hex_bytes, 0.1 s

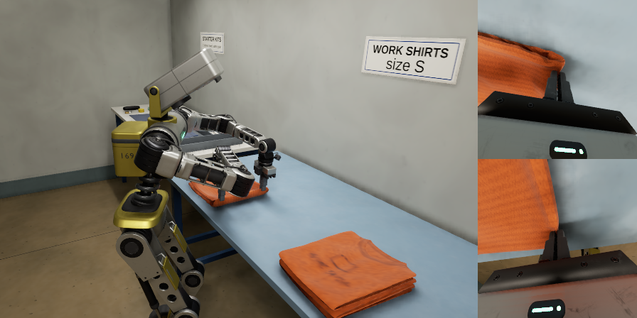R -61 672 1357, -4 100 6, 50 7 -86, 3. L 125 672 1467, -4 100 6, 51 8 -86, 4. Base. Camera 724, 1 34 94, 100 -2 0

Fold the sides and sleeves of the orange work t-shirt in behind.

8067FC7BF7F880C7FFFFF8007FB7BA7FB807800FFF800800800
